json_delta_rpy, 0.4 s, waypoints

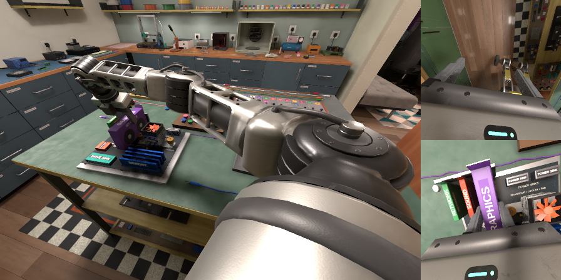R 636 -302 117, 13 -29 -95, -92 -40 -1, 34. L 377 386 317, 0 0 -100, 0 -100 0, 110. Base. Head -55 40. Camera 85 -68 438, 44 -63 -64, -82 -57 0

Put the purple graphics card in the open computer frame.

{"right": {"position": {"x": 0.2, "y": -0.2, "z": 0.1}, "rotation": {"roll": 0.6, "pitch": 1.1, "yaw": 0.1}, "grip": 0.40}, "left": {"position": {"x": 3.3, "y": -1.5, "z": 0.1}, "rotation": {"roll": 0.1, "pitch": 0.2, "yaw": 0.0}}, "base": {"forward": -0.1, "left": 0.0, "turn_left": 0.0}}
